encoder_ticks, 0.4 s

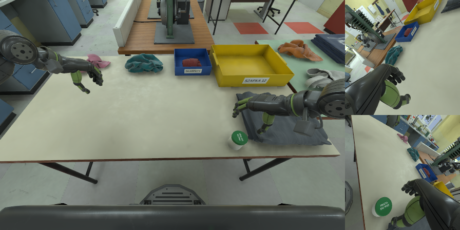R joints 103 90 -103 135 88 -53 3, 349 -262 122, 1 1 -100, 74 67 1, 78, tips 15 0 124, 21 93 125, 4 94 125, -13 94 122, -27 92 108. L joints 73 70 -63 103 87 -65 -1, 496 313 153, 0 1 -100, -85 53 0, 40, tips 15 -20 124, 21 -74 125, 4 -74 125, -13 -75 122, -27 -77 109. Torso joints 337. Base. Head 0 54. Camera 94 0 516, 59 0 -81, 0 -100 0
3222,3077,876,3587,3050,1449,2083,78,15,0,124,21,93,125,4,94,125,-13,94,122,-27,92,108,2879,2850,1334,3225,3042,1304,2038,40,15,-20,124,21,-74,125,4,-74,125,-13,-75,122,-27,-77,109,337,0,0,2048,2049,2663

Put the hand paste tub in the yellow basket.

3182,3118,852,3632,3033,1484,2026,78,15,0,124,21,93,125,4,94,125,-13,95,122,-28,95,107,2879,2850,1334,3225,3042,1304,2038,40,15,-20,124,21,-74,125,4,-74,125,-12,-75,122,-27,-77,109,337,0,0,2048,2049,2663
